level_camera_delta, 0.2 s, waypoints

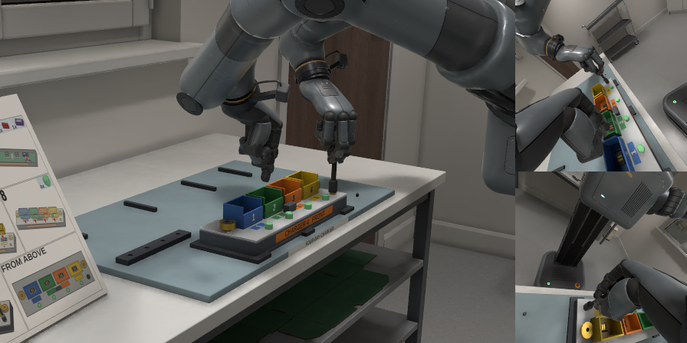R 151 360 1492, 0 100 0, 47 0 -88, 0, tips 16 40 122, 24 53 123, 6 54 123, -13 40 60. L 19 355 1330, 0 100 0, -40 0 -92, 0, tips 24 -44 81, 23 -47 124, 6 -44 75, -13 -40 67. Base. Camera 476, 1 26 97, 100 -4 0

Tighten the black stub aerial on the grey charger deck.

R505500498501605500500t502506498i500497499m500497499r500501497 L500500500500500500500t500500499i500501500m500500500r500500500 B500500500
